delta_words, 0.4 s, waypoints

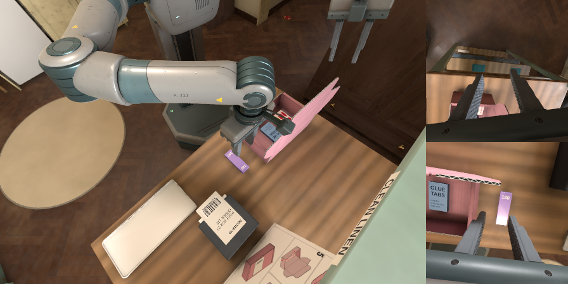R 55 529 247, 0 100 0, -74 0 -67, 42. L 372 451 503, 17 97 -17, 87 -23 -44, 50. Base. Camera 633, -5 89 44, 100 6 0

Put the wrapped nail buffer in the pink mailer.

R left 16 down 30 near 12 tipaway 0 L down 1 cw 1 B500499500
